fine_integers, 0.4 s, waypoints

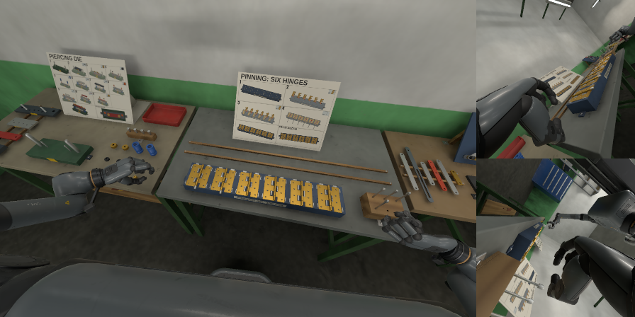R 367 -446 119, 91 41 -4, -40 90 13, 7, tips 17 30 107, 25 63 109, 6 44 74, -13 41 66. L 438 369 95, 37 -52 -77, -45 63 -64, 15, tips 17 -24 108, 26 -68 109, 6 -44 75, -13 -40 67. Base. Head 6 54. Camera 123 7 676, 59 6 -81, 10 -99 0
36690,-44603,11899,-2371,16102,4311,720,1723,2951,10713,2540,6277,10856,560,4365,7448,-1315,4061,6627,43845,36935,9479,-8494,26431,-9484,1508,1688,-2438,10776,2588,-6800,10932,560,-4391,7464,-1310,-4021,6653,0,0,0,1002,9400

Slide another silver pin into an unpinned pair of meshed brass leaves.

38707,-46087,11443,-1163,16457,4404,716,1731,2955,10713,2549,6270,10860,560,4366,7458,-1334,4058,6637,43858,36957,9464,-8496,26432,-9488,1569,1686,-2367,10865,2579,-6806,10927,560,-4427,7429,-1330,-4019,6664,13,-3,-2,1029,9400
